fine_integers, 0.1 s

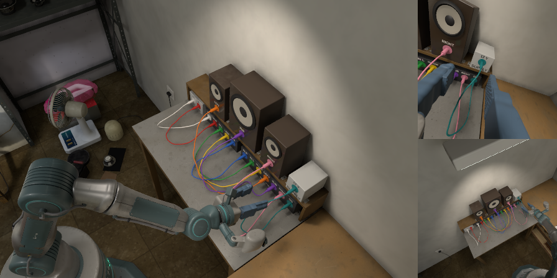R 734 -86 218, 92 16 -37, 22 -97 13, 59. Base. Camera 456 -517 1167, 16 60 -78, 95 -30 -3
73383,-8641,21839,-25504,-4021,-17589,5891,0,0,0

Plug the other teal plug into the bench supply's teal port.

67495,-10526,23449,-25545,-4043,-17488,7909,3,9,1
